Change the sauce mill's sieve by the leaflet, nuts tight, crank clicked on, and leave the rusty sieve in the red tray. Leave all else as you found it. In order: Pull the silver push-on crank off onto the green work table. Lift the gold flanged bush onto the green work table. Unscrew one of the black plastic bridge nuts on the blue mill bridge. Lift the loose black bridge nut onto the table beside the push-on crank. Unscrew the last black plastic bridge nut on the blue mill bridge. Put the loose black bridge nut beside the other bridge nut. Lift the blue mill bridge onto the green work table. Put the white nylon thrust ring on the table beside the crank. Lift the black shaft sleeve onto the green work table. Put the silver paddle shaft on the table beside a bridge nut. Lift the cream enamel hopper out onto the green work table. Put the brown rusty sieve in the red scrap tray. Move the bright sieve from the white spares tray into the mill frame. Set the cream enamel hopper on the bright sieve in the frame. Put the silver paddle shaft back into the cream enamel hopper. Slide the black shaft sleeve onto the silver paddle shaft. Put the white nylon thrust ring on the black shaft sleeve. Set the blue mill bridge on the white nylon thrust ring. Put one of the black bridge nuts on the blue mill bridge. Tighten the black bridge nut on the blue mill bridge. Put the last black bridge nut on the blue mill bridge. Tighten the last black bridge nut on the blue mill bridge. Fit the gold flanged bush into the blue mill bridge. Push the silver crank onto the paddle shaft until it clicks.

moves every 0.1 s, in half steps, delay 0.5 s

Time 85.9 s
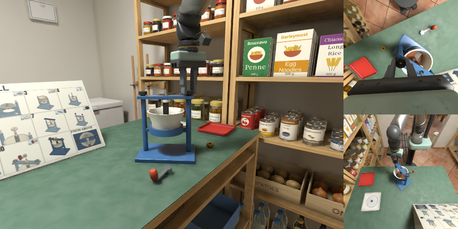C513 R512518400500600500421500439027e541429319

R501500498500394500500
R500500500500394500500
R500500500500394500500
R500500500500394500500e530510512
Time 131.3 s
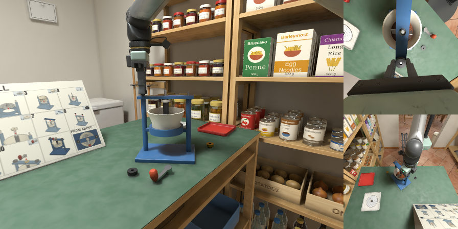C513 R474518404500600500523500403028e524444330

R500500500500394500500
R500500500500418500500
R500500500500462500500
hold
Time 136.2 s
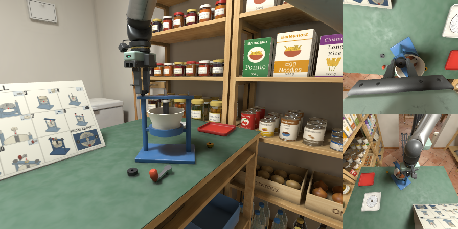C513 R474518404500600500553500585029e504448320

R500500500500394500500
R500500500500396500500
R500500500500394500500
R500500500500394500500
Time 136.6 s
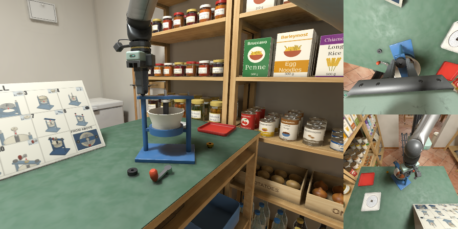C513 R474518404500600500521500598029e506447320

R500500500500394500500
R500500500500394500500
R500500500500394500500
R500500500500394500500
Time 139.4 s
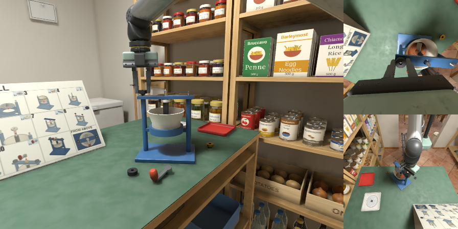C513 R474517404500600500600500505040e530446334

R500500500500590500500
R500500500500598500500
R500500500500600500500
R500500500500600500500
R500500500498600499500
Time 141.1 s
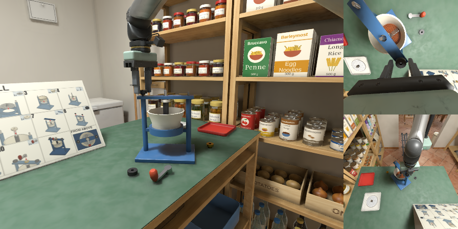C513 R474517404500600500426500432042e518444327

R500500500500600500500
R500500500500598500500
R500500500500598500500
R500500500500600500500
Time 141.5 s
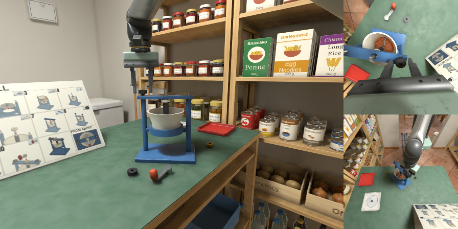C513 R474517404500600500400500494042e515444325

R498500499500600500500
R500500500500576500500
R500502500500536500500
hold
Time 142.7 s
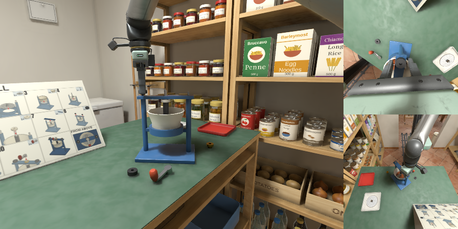C513 R474518404500600500488500599037e508447321

R500498500500404500500
R500498500500400500500
R500498500500400500500
R500498500500400500500
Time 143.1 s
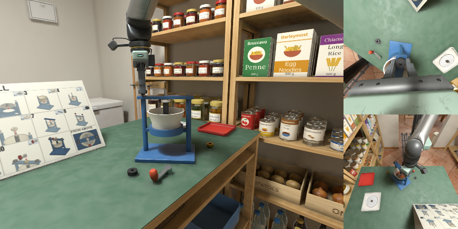C513 R474518404500600500485500599028e508447321

R500496500500400500500
R500496500500400500500
R500496500500400500500
R500496500500400500500
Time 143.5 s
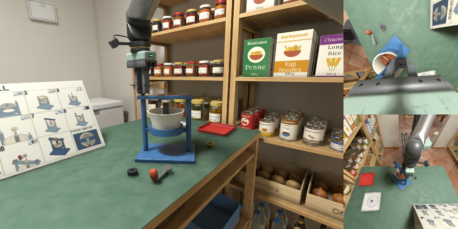C513 R474518404500600500426500567028e511445323

R500496500500400500500
R500496500500400500500
R500494500500400500500
R500494500500400500500
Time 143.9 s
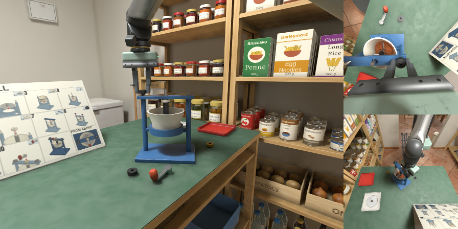C513 R474517404500600500400500496028e515444325

R500494500500400500500
R500494500500402500500
R500494500500402500500
R500494500500400500500
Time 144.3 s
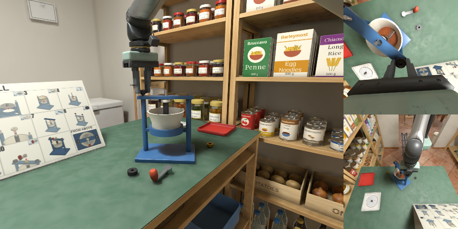C513 R474517404500600500439500421028e520444328

R500492500500400500500
R500492500500400500500
R500492500500400500500
R500492500500400500500
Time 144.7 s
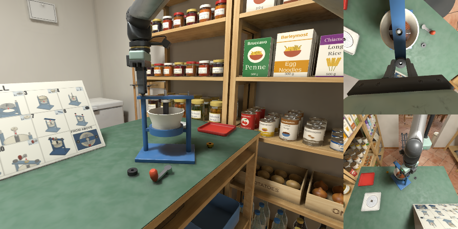C513 R474517404500600500511500401028e524444330

R500500500500400500500
R500502500500408500500
R501502498500444500500
R501502498500482500500
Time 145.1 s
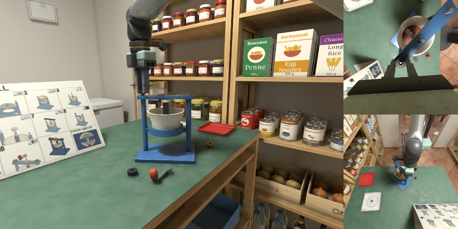C513 R474517404500600500571500430028e526445332

R500500500
hold
R500498500
R500488500
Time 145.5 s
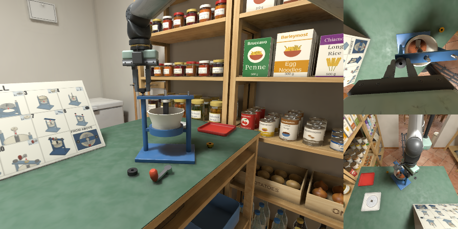C513 R474516404500600500600500502028e530446334

R499476497
R489470487500506500500
R477472475500514500500
R462494458500524500500
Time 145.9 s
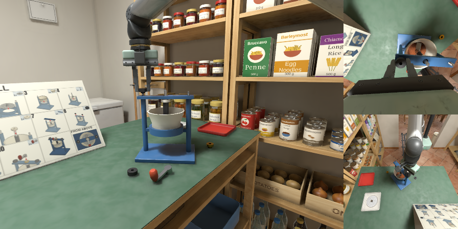C513 R474516404500600500600500505028e530446334

R449522441500534500500
R444546436500542500500
R449562441500548500500
R455574449499550502500
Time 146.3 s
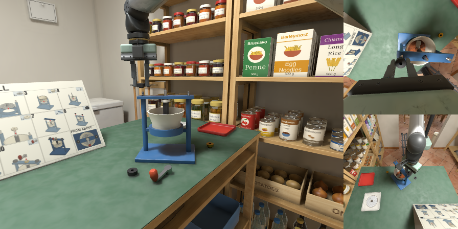C513 R471510401500600500600500500028e529444332

R461582455499550502500
R469588462500552500500
R474592469500552500500
R477596475500550500500
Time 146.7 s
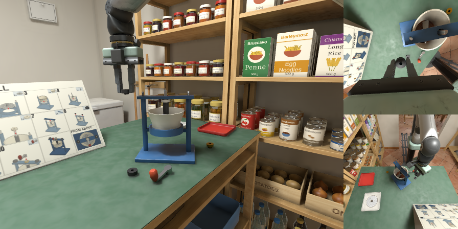C513 R460519388500600501595500469028e523441326

R483598481500548500500
R490598485500546500500
R492596491502540501500
R494584494502530501500
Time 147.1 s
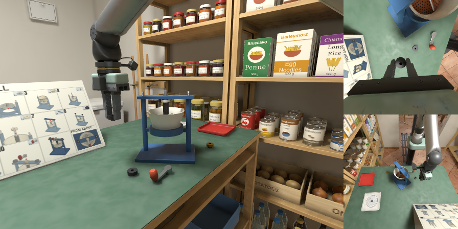C513 R453536380500600500579500438028e518443325

R499566497500520500500
R500542500500510500500
R500524500
R500510500
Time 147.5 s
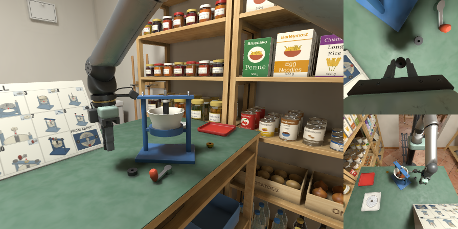C513 R450561376500600500548500412028e508453327

hold
hold
hold
hold
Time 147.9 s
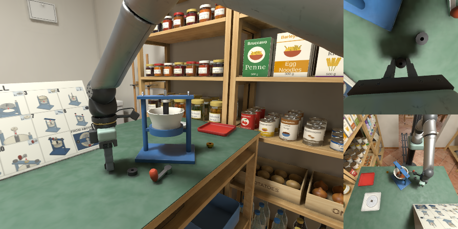C513 R449571376500600500540500408028e505458329

R500500500500500500514
hold
hold
hold
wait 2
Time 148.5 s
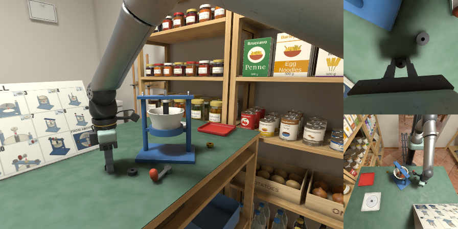C513 R449572376500600501540501408029e504458329

R500488500
R500472500500502500500
R502450501500504500500
R503432502500508500500
R510414506500512500500
R517408510500514500506
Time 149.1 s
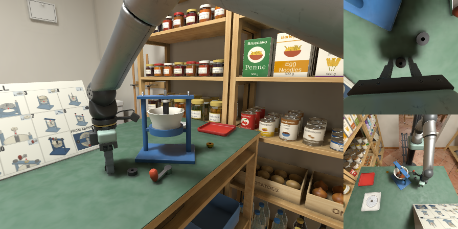C513 R449571376500600501540501408042e504458329

R526406515500516500500
R533408519498518499500
R540414523498518499500
R546418528500520500500
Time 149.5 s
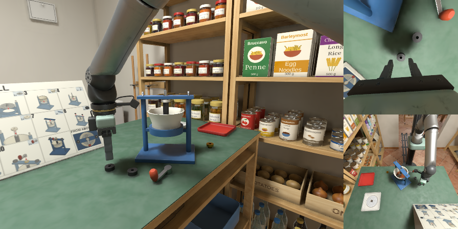C513 R450559376500600501535501406042e507452326

R551422531500520500500
R556426534498520499500
R560434536498518499500
R565440539500518500500
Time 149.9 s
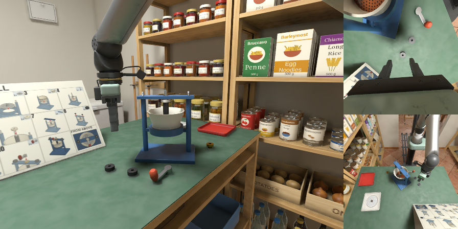C513 R458536380500600500521500402048e515441321

R570446542500518500500
R574454544500516500500
R572470543500514500500
R567486540498512499500
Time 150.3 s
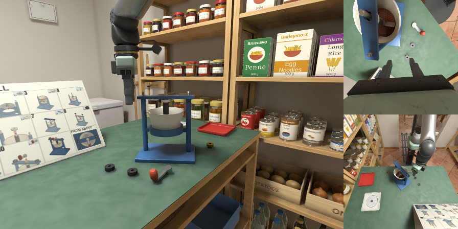C513 R470519388500600500506500400048e523435319

R546502528500508500500
R526514515500504500500
R510510506
hold
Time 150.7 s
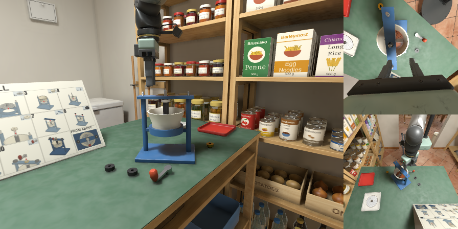C513 R484510397500600500495500400048e528433320

hold
hold
hold
hold
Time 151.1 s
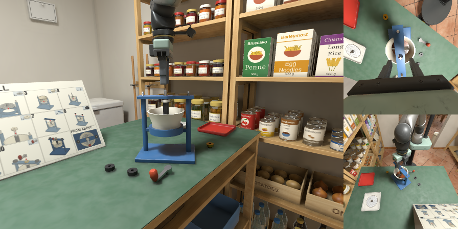C513 R493511402500600500490500401048e532434322

hold
R500510500
R498524499
R498540499
R500546500501502498500
R502538501
R500522500500500500500
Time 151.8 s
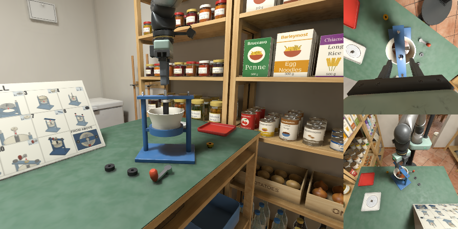C513 R493511402500600500490500401048e532434322

R501510498
R500504500
hold
R500500500500500500460
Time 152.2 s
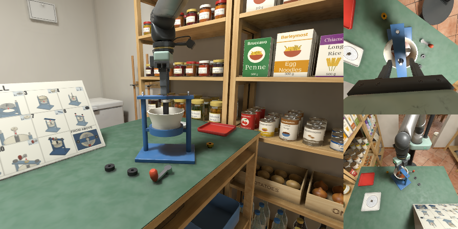C513 R493520402500600500489500401048e531436324

R500500500500500500460
R500500500500500500460
hold
hold
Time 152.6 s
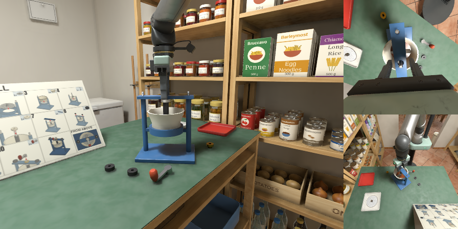C513 R493522402500600500489500401048e531436324

hold
R500488500
R500472500
R500454500
R502444504
R517454523
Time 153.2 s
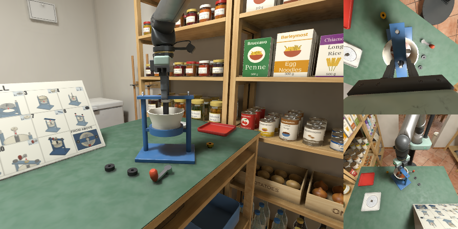C513 R493522402500600500489500401032e531436324

R531478543500498500500
R544510560
R551534568
R553552569500498500500
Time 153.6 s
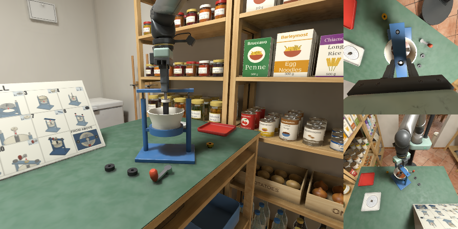C513 R493513402500600500489500401032e532435323

R548564562
R541572553502498501500
R537580549502498501500
R532586541500498500500
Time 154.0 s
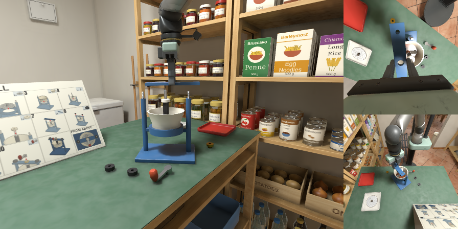C513 R502514414500600500490500401032e534441331

R527590534501498498500
R521594528503498499500
R517596523500498500500
R512598516500498500500
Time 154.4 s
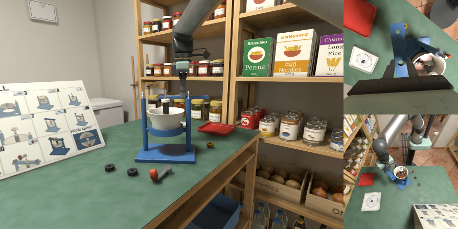C513 R511527426500600500491500400032e536450340

R507596508
R504582505502498501500
R502564504500498500500
R502542501
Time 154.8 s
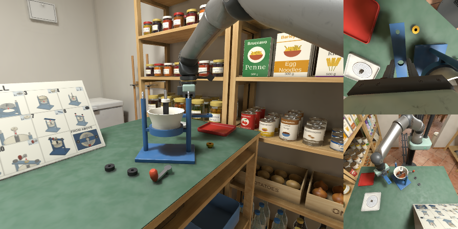C513 R517551434500600499493499400032e538467350

R500522500
R500508500
hold
hold
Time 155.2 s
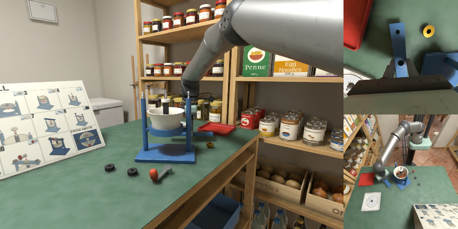C513 R518568435500600500495500400032e538475353

hold
hold
R500500500500500500516
hold
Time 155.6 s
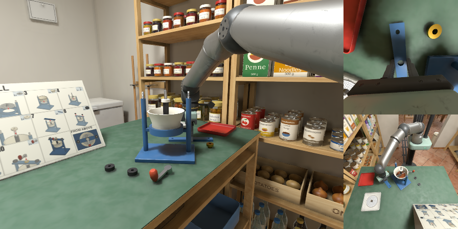C513 R518573435500600500495500400032e538479355

hold
hold
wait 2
R500488500
R498470499
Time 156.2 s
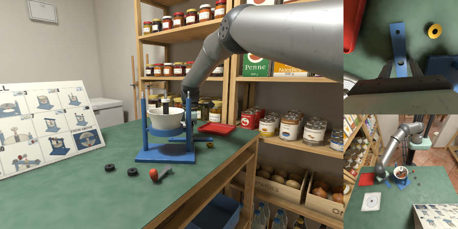C513 R518573435500600500495500400048e538479355

R496446495
R493426492500498500500
R488410484
R482404476500498500500
R477404468500498500500
R474406465500496500500
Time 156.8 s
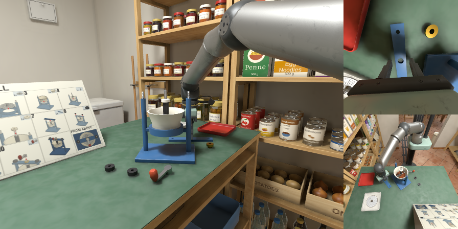C513 R517566435500600500495500400048e538475353

R471408463
R468410459498498499500
R466414455498496499500
R463418451
